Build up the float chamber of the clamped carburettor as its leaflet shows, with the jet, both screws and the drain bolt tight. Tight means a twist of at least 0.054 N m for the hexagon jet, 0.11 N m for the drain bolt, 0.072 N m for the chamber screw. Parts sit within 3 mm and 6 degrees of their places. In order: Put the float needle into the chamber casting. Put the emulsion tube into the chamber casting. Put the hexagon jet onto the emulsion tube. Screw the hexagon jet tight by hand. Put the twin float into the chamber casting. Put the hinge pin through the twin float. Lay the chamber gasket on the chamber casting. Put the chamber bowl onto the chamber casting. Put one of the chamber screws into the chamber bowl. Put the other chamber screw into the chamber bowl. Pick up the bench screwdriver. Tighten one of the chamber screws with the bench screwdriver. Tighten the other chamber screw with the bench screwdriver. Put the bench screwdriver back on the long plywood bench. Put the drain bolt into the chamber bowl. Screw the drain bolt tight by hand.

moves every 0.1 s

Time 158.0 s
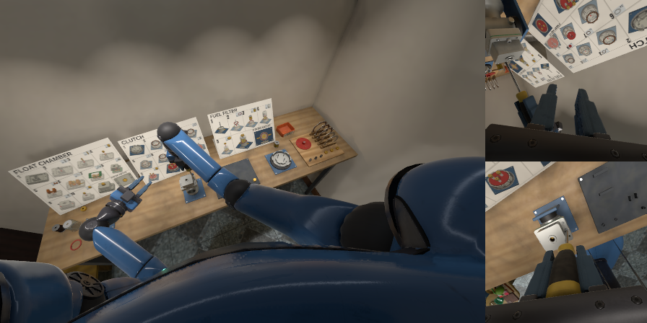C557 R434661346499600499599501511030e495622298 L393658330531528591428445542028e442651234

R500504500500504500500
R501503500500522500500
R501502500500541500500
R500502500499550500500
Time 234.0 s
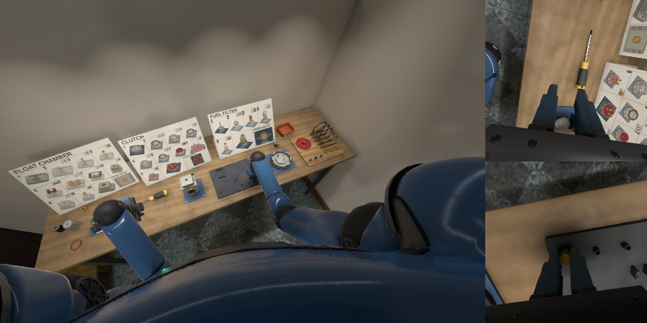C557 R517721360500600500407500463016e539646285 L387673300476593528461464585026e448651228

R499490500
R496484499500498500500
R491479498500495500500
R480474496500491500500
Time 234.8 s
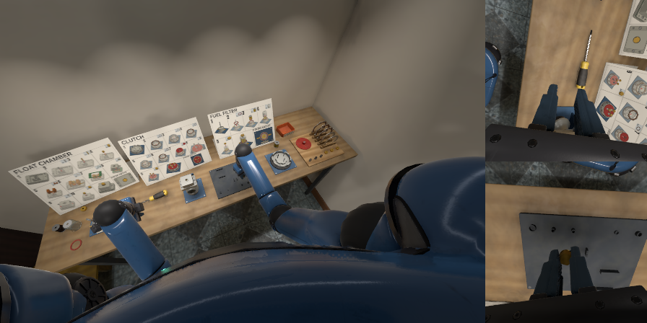C557 R497700356500600501420501440016e534646284 L387673300476593528461464585026e448651228

R456477492499490501500
R455478492500490500500
R455480491500490500500
R455481491500490500500
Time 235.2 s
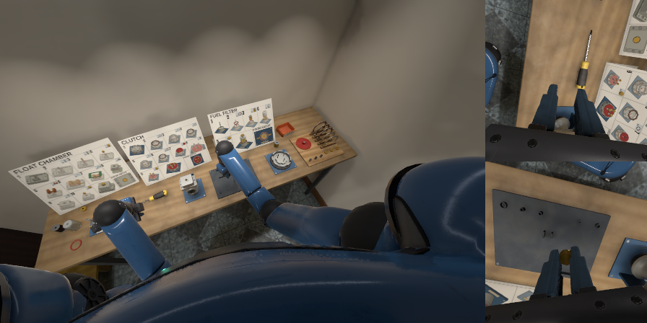C557 R477691353500600500430501429016e525642288 L387673300476593528461464585026e448651228

R454481491500490501500
R454481491499490501500
R454482491499490500500
R453483492500490500500
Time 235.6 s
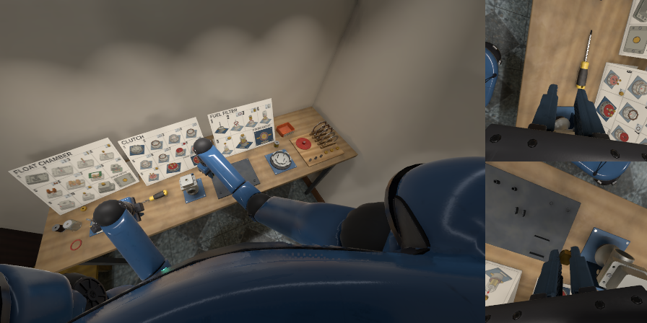C557 R456683349501600500442500419016e513636292 L387673300476593528461464585026e448651228

R453485492500489501500
R452487491500488501500
R453489490500487500500
R456493491501486500500
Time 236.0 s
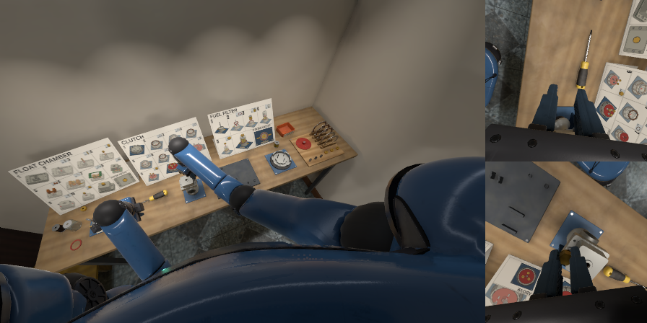C557 R436678345501600500458500409016e500627295 L387673300476593528461464585026e448651228

R462499493500487501500
R474506495500490501500
R486509497500494501500
R495507499500497501500
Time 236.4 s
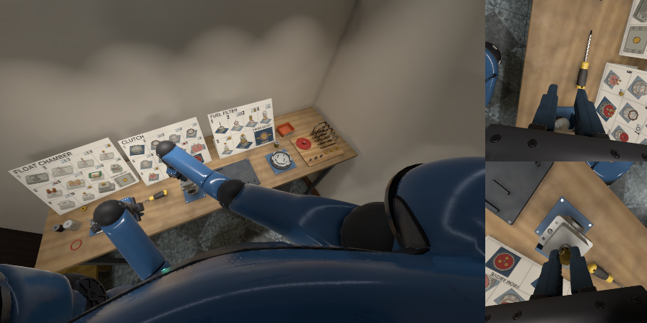C557 R426681343500600500470500405016e491618297 L387673300477593528461464585026e448651228

hold
hold
hold
R500500500
R500501500
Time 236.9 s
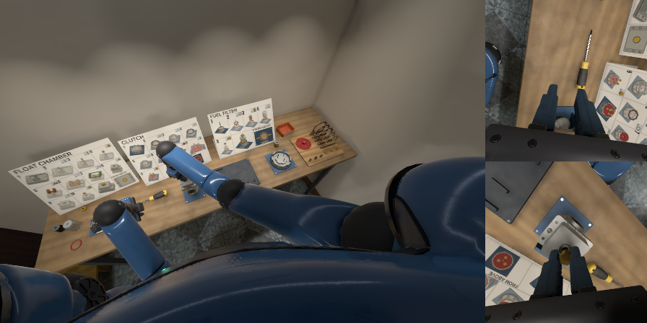C557 R425681343499600500471500404016e491618297 L387673300476593528461464585026e448651228

R501503501
R502504501
R502504500
R501504500
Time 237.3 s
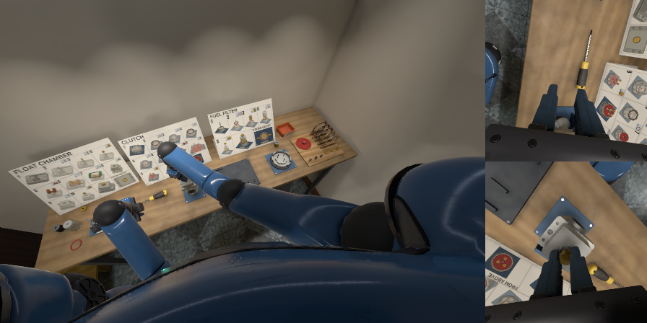C557 R426683343500600500471500404016e491618297 L387673300476593528461464585026e448651228

R500503500
R500503500
R500503500
R500500500
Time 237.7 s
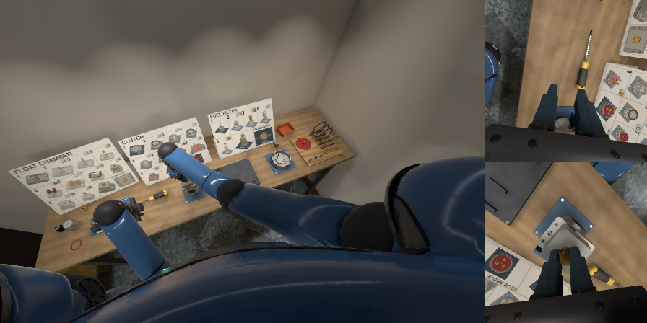C557 R426684344500600500471500404016e491618297 L386673300476593528461464585026e448651228

hold
hold
hold
hold
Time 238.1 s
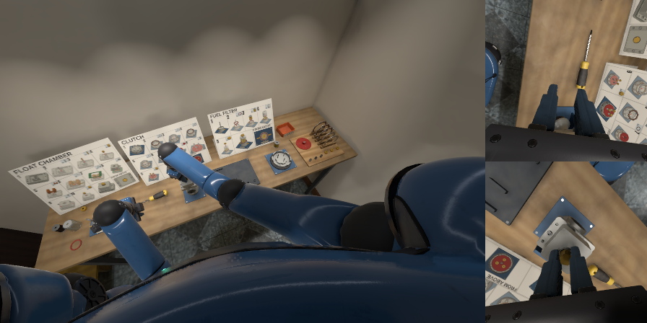C557 R426684343500600500471500404016e491618297 L387673300476593528461464585026e448651228

hold
R500500500500504499500
R500500500500522499500
R500500500500540499500
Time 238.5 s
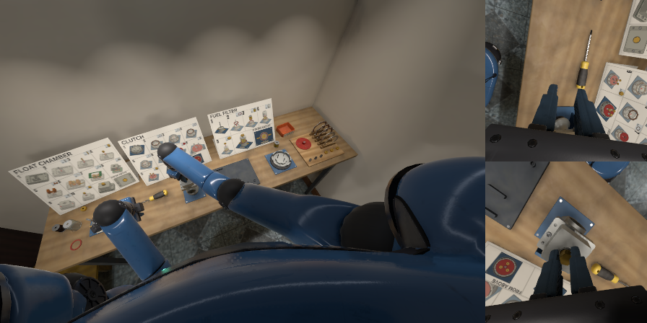C557 R426684343500600500457500410016e490618297 L387673300476593528461464585026e448651228

R500500500501548500500
R500500500501550500500
R500500500500551500500
R500500500500551500500
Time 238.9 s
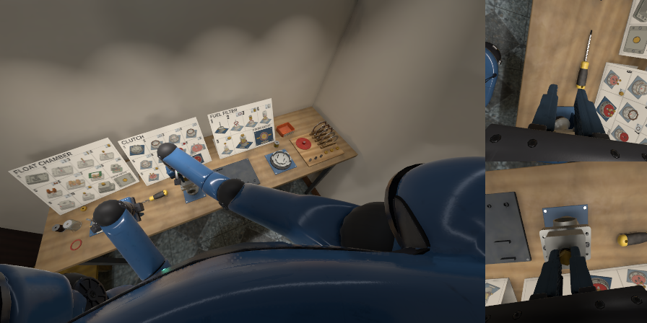C557 R426684343500600500407500463016e490618297 L387673300476593528461464585026e448651228

R501500501500550500500
R501500501500550500500
R501500501501551500500
R501500500501551500500
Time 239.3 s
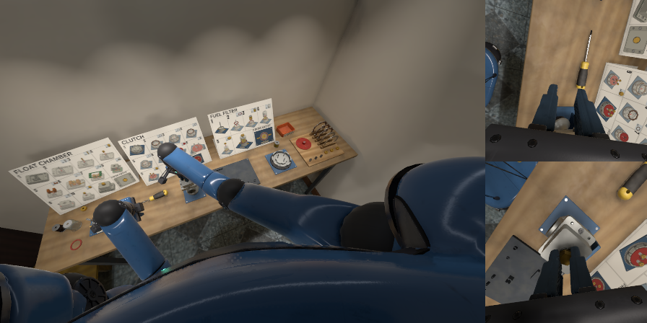C557 R426684343500600500407500538016e491618297 L387673300477593528461464585026e448651228

R501500500500551500500
R501500500500550500500
R501500500501550500500
R501500500501551500500
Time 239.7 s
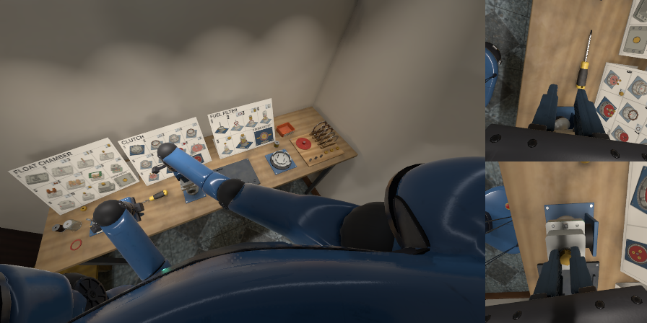C557 R426684343500600500460500592016e491618297 L387673300477593528461464585026e448651228

R501500500500551500500
R501500500500547500515
R501500500500529500510
R501500500500510500500
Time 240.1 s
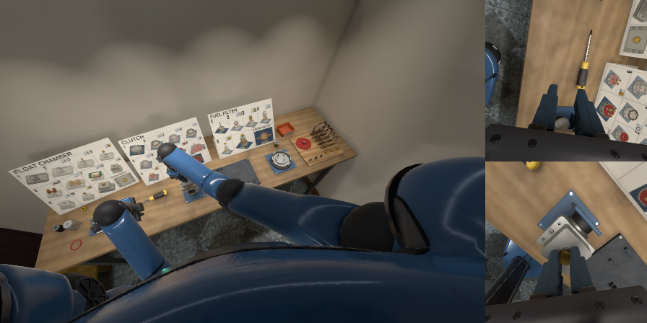C557 R426684343500600500522500598016e491618297 L387673300477593528461464585026e448651228

hold
hold
hold
R500499500500496500500
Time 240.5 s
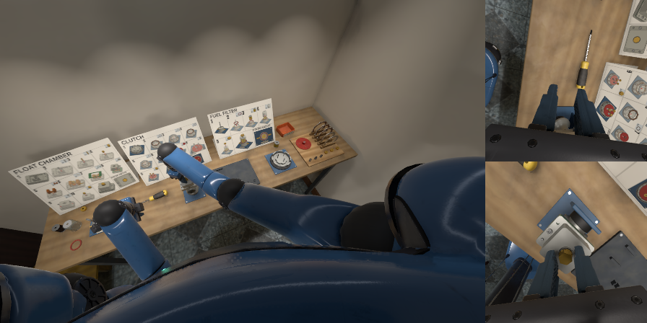C557 R426684343500600500523500597026e490618297 L387673300476593528461464585026e448651228

R500499500500477500500
R500500500500457500500
R500500499500449500500
R500500499500448500500
